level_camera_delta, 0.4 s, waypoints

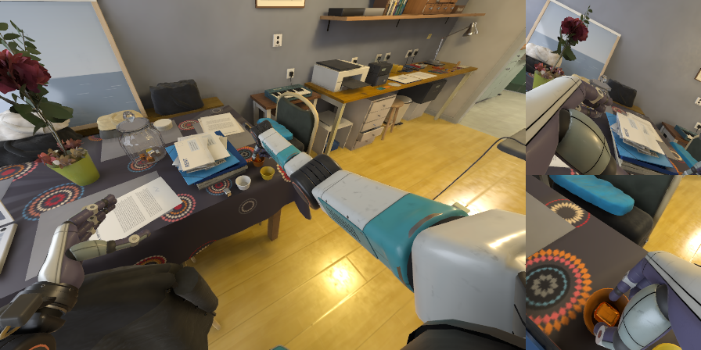R -22 522 672, -43 90 11, 66 23 72, 15, tips 15 23 122, 15 71 123, 6 36 83, -8 31 76, -18 33 68. L -287 316 203, 49 30 82, 78 28 -57, 93, tips 15 10 122, 21 -103 119, 4 -105 123, -13 -106 119, -28 -102 98. Camera 569, 0 69 72, 100 0 0

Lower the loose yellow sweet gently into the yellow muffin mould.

R527455498506502503501t500500500i500499500m500501502r500500501l500500502 L500500500
